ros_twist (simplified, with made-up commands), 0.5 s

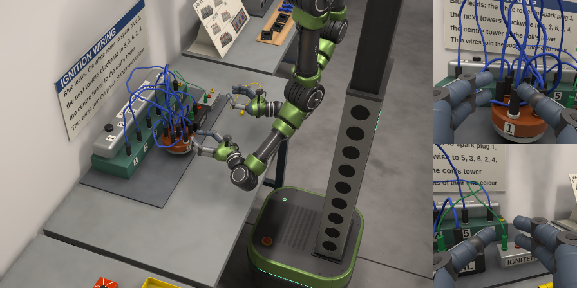R 366 40 139, 96 -25 9, -26 -96 9, 20, tips 0 -19 145, 12 18 146, -12 18 146. L 395 317 136, 98 -10 16, -10 -99 0, 28, tips 0 23 146, 12 -22 147, -12 -22 147. Base. Camera -205 1598 1420, 28 -68 -68, -93 -38 0

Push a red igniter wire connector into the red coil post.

right_twist: {linear: {x: -0.049, y: -0.069, z: -0.016}, angular: {x: 0.45, y: 0.35, z: -0.30}}
right_gripper: {position: 0.021}
right_thumb: {thumb_x: 0.000, thumb_y: 0.000, thumb_z: 0.000}
right_index: {index_x: 0.000, index_y: 0.000, index_z: 0.000}
right_middle: {middle_x: 0.000, middle_y: 0.000, middle_z: 0.000}
left_twist: {linear: {x: 0.000, y: 0.001, z: 0.000}, angular: {x: 0.00, y: 0.00, z: 0.00}}
left_gripper: {position: 0.027}
left_thumb: {thumb_x: 0.000, thumb_y: 0.000, thumb_z: 0.000}
left_index: {index_x: 0.000, index_y: 0.000, index_z: 0.000}
left_middle: {middle_x: 0.000, middle_y: 0.000, middle_z: 0.000}
cmd_vel: {linear: {x: 0.000, y: 0.000}, angular: {z: 0.000}}
